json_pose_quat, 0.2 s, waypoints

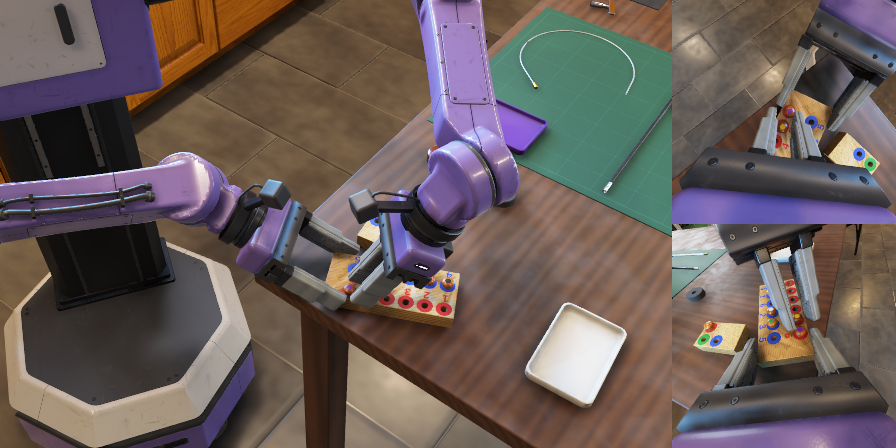R 469 309 822, 46 73 -50, 85 -53 0, 69. L 509 325 839, -14 -48 -86, -96 27 0, 22. Camera 1019 105 1564, -63 23 -74, 33 94 1
{"right": {"position": [0.469, 0.309, 0.822], "rotation": [0.242, -0.757, -0.420, -0.439], "gripper": 0.069}, "left": {"position": [0.509, 0.325, 0.839], "rotation": [0.208, 0.583, -0.769, 0.157], "gripper": 0.022}}

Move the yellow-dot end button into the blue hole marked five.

{"right": {"position": [0.469, 0.309, 0.820], "rotation": [0.241, -0.757, -0.421, -0.438], "gripper": 0.059}, "left": {"position": [0.509, 0.326, 0.839]}}
